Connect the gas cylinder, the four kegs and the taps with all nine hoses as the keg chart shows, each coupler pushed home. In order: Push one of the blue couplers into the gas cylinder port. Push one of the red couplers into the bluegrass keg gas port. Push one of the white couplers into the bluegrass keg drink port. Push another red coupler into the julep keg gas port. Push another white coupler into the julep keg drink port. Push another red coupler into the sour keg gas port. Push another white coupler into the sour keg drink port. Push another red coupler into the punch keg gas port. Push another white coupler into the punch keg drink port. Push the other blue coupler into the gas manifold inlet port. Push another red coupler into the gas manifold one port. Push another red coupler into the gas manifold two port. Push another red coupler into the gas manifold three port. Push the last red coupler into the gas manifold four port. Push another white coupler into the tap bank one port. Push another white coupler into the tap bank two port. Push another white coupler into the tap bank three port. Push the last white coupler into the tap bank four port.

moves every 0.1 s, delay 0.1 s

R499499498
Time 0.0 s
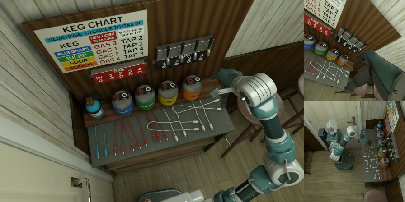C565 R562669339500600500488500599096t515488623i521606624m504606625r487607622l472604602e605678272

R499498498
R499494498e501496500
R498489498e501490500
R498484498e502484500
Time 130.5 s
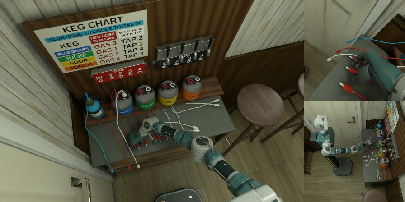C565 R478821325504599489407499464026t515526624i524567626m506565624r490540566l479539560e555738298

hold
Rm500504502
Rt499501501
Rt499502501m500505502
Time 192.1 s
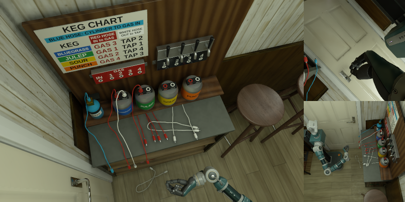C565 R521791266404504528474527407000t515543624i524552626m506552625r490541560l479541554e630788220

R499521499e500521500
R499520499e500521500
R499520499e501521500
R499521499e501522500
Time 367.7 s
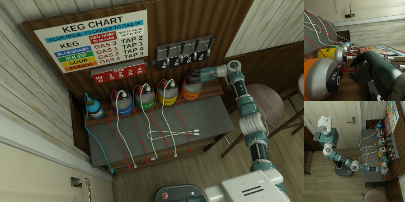C565 R559752404437564545426469440024t515527624i524564625m506567625r490541564l478540558e614722319

R523497473i500501501l501500501
R529496468r500499501
R533495466r500499501
R535495465
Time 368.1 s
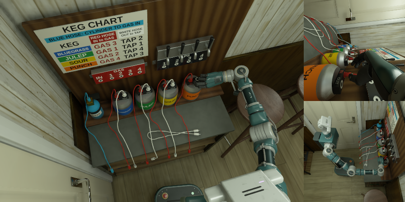C565 R571751392438564545426470440027t515526624i523567626m506567625r490540566l479539560e632730308

R535494466
R530494470
R524495476
R515497484
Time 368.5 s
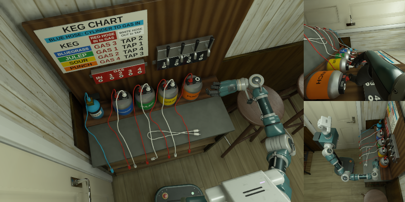C565 R583749380438564545426470440027t515526624i523567626m506567625r490540566l479539560e646732296

hold
R500499498
hold
hold
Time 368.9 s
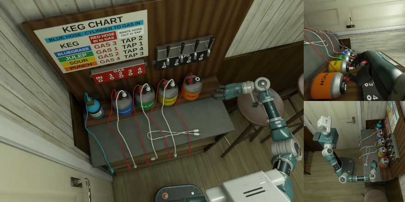C565 R586748378437564545426469440027t515526624i523567626m506567625r490540566l479539560e647732295

B500498500
B501490498
B502479497
B503468495
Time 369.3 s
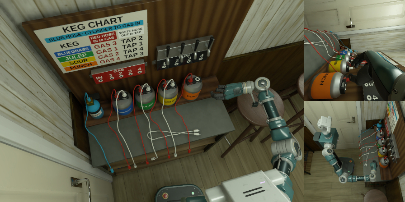C565 R589748378438564545426470440027t515526624i523567626m506567625r490540566l479539560e651732295

B504460494
B504456493
B504456494
R497499498 B503460495
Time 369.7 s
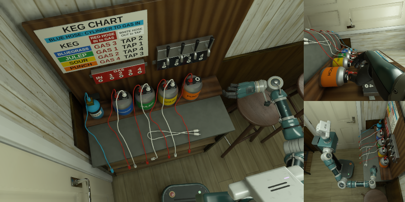C565 R608749380438564546425469442027t515526624i523567626m506567625r490540566l479539560e669732296

B503468496
B502478496
B501489498
hold
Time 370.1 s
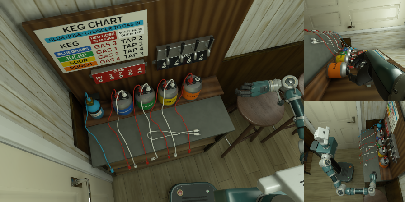C565 R622749382439564547424469443027t515526624i523567626m506567625r490540566l479539560e680732297

hold
hold
hold
hold
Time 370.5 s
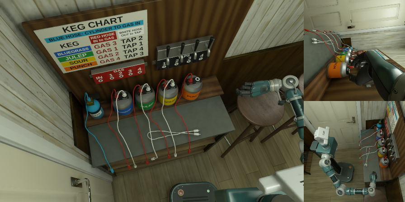C565 R621748382439564547424469442027t515526624i523567626m506567625r490540566l479539560e680732297

hold
hold
hold
hold
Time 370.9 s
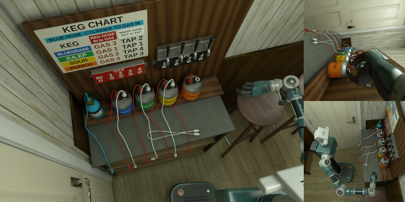C565 R621748382439564547424469442027t515526624i523567626m506567625r490540566l479539560e680732297

Re506490501
Re511482502
Re513478502
Re511479503
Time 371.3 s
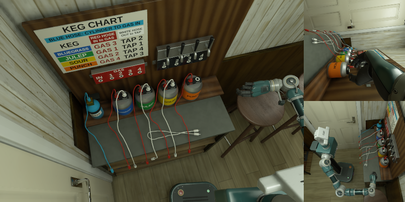C565 R621749382439564547424469442027t515526624i523567626m506567625r490540566l479539560e684726297

Re509479503
Re507481503
Re506480504
Re505480505
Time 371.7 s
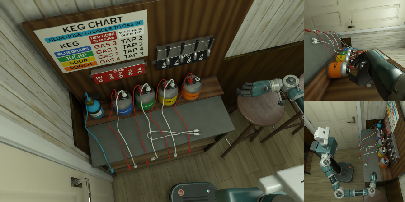C565 R621749382439564547424469442027t515526624i523567626m506567625r490540566l479539560e688718298

Re504481505
Re503481505
Re502481505
hold
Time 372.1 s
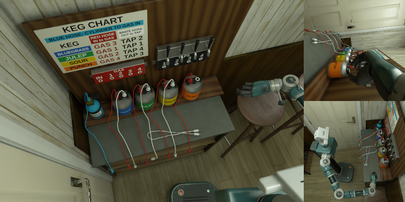C565 R621748382439564547424469442027t515526624i523567626m506567625r490540566l479539560e690709299

hold
hold
R494502496501496497500
R488504492501492493500
R483505489502488490500
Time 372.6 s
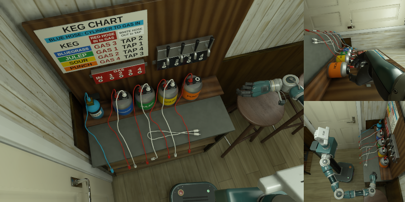C565 R620749381439565545426472440027t515526624i523567626m506567625r490540566l479539560e688708301

R481506487502486489500
R480507486502485489500
R480508486502485488500
R480507486502485488500e484489517
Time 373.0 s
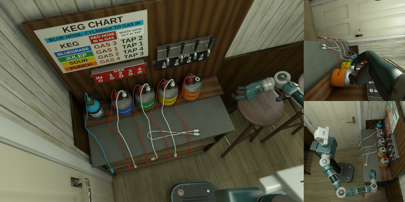C565 R612753375442574534437486424027t515526624i523567626m506567625r490540566l479539560e684706307

R479507486502485488500e482489518
R479508486502485487500e480492518
R479508485501486487500
R479508485501486487500
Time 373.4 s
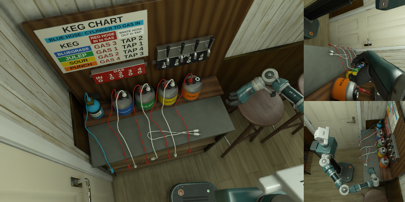C565 R604757370450583524453497412027t515526624i523567626m506567625r490540566l479539560e677702313

R479509485501486487500
R478510484501486487500
R477510483501486487500
R477511482500486486500
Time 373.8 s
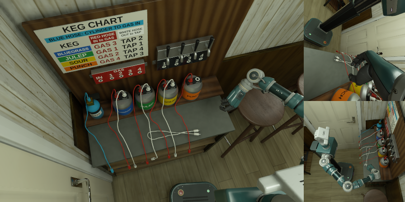C565 R597761364460590517469504405027t515526624i523567626m506567625r490540566l479539560e667699320

R476512481500487485500
R475514480500488485500
R474516477499489485500
R473519475498492483500
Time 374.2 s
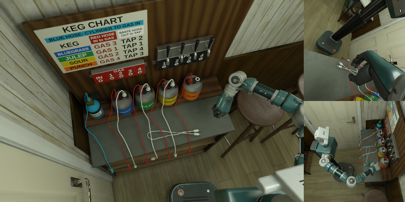C565 R588766357477597510489508401027t515526624i523567626m506567625r490540566l479539560e654698326

R473522473497496482500
R474528473496500482500
R476535473495503483500
R479543478495505485500
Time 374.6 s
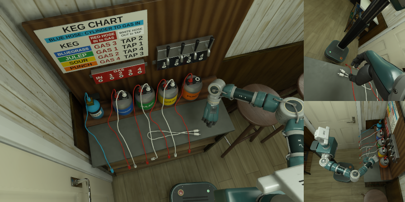C565 R577779345504600503494504400027t515526624i523567626m506567625r490540566l479539560e636702329

R483548484496505488500
R488550491498503491500
R491549496499502494500
R494541499
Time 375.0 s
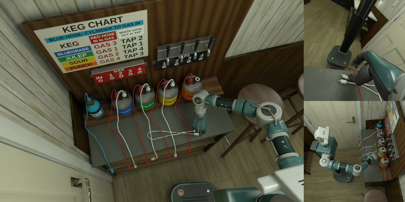C565 R572799341519598498489500401027t515526624i523567626m506567625r490540566l479539560e620716327

R497531500500500499500
R499517500
hold
R499500499501500500500
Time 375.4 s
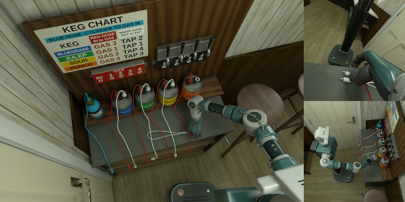C565 R571808341520598497489499401027t515526624i523567626m506567625r490540566l479539560e615722324

hold
R500501499
R500507497500500502500e503509496
R501513494500499505500e509515494
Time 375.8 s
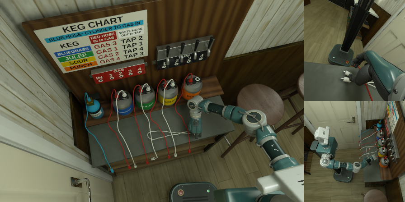C565 R571809341519598498489500401027t515526624i523567626m506567625r490540566l479539560e615723324

R502518493501499505500
R502519494501499504500
R501517495500500503500
R499513497500500502500
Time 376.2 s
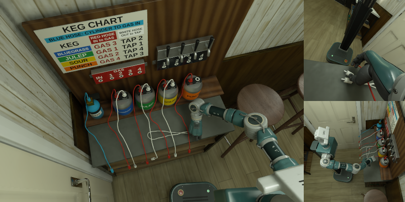C565 R572816339513599499490500400027t515526624i523567626m506567625r490540566l479539560e617728321

R499507498
hold
hold
hold
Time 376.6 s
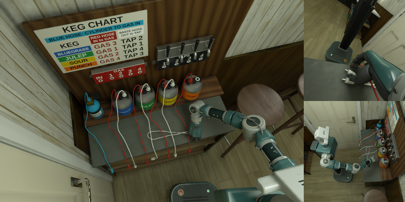C565 R572818339512599498490500401027t515526624i523567626m506567625r490540566l479539560e617729321

R500500499
R500501501
R500502503
R499503504e492507495
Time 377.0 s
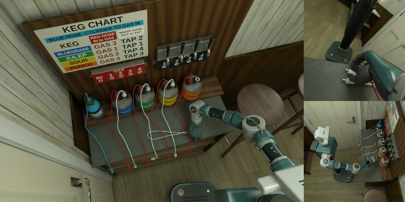C565 R572819340512599498490500401027t515526624i523567626m506567625r490540566l479539560e616729320

R499504504e491509494
R500505503e491508493
R500506502e491505493
R500505499e493506495
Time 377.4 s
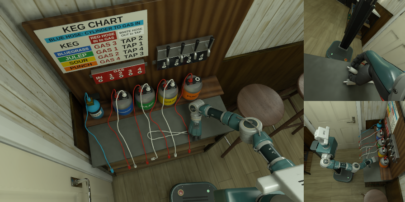C565 R572820341512599498490499401027t515526624i523567626m506567624r490540566l479539560e613732318

R500505499m500500501
Rt500502500i500498499m500501501
Rt500507499i500496499m500499500r500500498l500500498
Rt501511497i500494498m500496499r500500497
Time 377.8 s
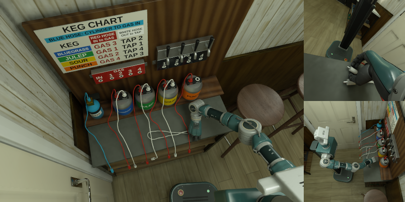C565 R572821342512599498490499401024t516527624i523564625m507568624r490540565l479540559e612733318

R500504499t501519495i499490497m499492498l500500497
R500503498t502523492i498488496m499489497r500500497
R500501499r500500497l501500498
Rt502517493i498487496m500492498r500500497l501501498
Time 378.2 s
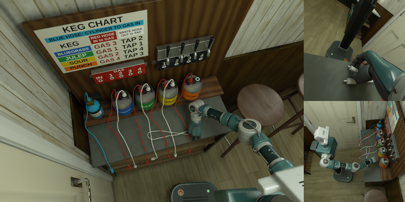C565 R572821341512599498490499401011t515536622i523562624m506563622r490540561l479540556e612733318

R500501500t502518493r500500497l501501498
Ri498486496m500491498l500500498
Rt502519493r500501497l500500498
Ri498485495m499490497l500500498
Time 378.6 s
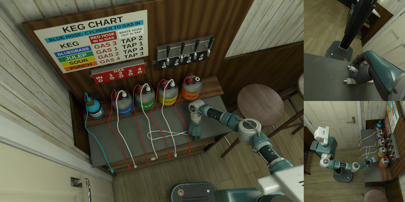C565 R572821341512599498490499401011t515536622i523561625m506562623r490540558l479540553e612733318

hold
Rt503521492r499501499l500501498
hold
hold
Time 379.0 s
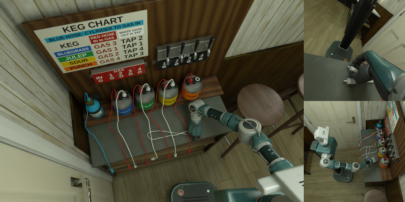C565 R572821341512599498490499401010t515536623i523560625m506562623r490541557l478541551e612733318

Rt501511497i499493498m500495499
Rt500500499i500499500m500499500r501500500l500499501e500504497
R500501499t500499500i500501500m500501500
Ri500501500m500501500
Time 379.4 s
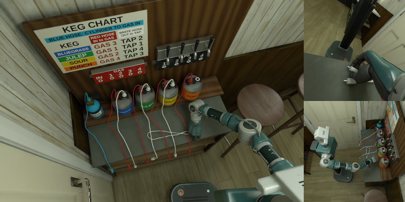C565 R572821341512599498490499401013t515533623i523561625m506562623r490541557l478540552e613734317

R500501499e500504497
R499500499e498504497
hold
R498501498
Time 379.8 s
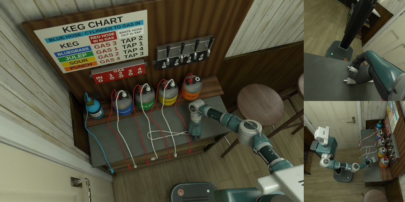C565 R572821342512599498490500401014t515533623i523562625m506563623r491541557l478540552e613735317

hold
Rt500502499
hold
hold
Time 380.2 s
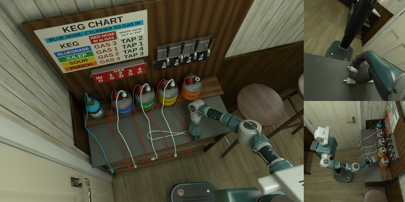C565 R572821342512599498490500401014t515533623i523562625m506563623r491541557l478540552e613735317

R498500499t500498501m500503502r499499507l501499506
Rt501508498i500495498m500498500
R499501499t502518494i499490497m500493498r499500503l501500503
Rt503524491i498488496m499490497r500501498l500501498
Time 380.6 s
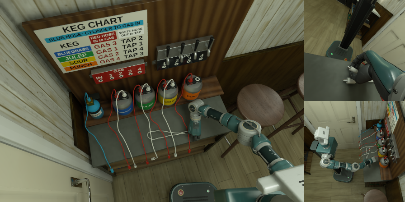C565 R571821342512599498490499401012t515535623i524561624m506562623r490540563l479539557e612735317

Rt502521492
Rt502521492i498487496m499490497r500500497
R499501499t502521491i498486495m500490496r500501497l500501498
Rt503522491m500489496
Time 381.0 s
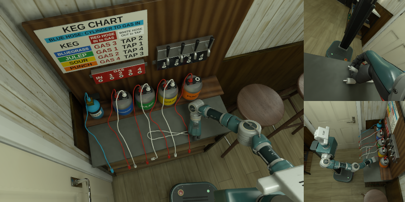C565 R571821341512599498490499401010t515536623i523560625m506562623r490541559l478540554e612735317

R499502499r500501497l500501498
hold
Rr500501498l500501498
hold
hold
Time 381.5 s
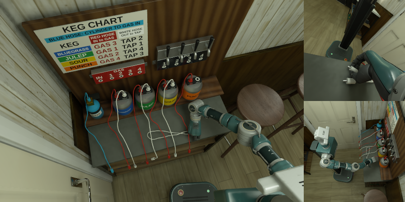C565 R571821341512599498490499401010t515536623i523560625m506561623r490543556l478542551e612735317

R507495502
R514488506500501502500
R523479511499503505500
R527475513498505509500t502520492i499488496m500491496
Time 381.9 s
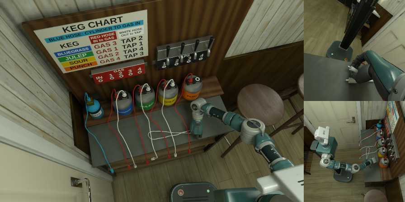C565 R578815345508600497488498401010t515536623i523560625m506561624r490543556l478542551e621733319

R528474515497507512500t501517494i499489497m500493497
R526476515496509515500t501516494i499490497
R523478513496509517500t501515495i499491497m499494498
R521481511497507518500
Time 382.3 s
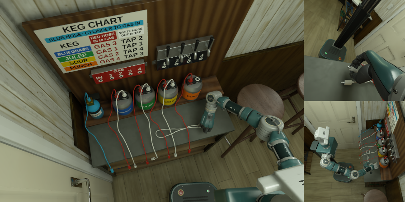C565 R587806351485599493477490403011t515535623i524560625m506562624r490543556l478542551e639730320

R519483509499506519500m499493497
R518484507501505519500
R517485506502504519500
R515486504503503519500
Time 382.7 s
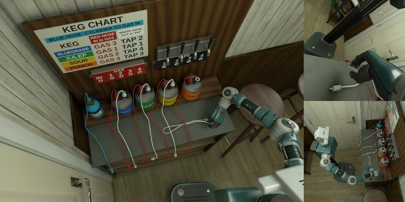C565 R594799354459591497475485404011t515535623i524559625m506561624r490543556l478542551e653730316

R513487503504502519500
R513488503505502519500
R512489502505501519500
R511489502505501519500
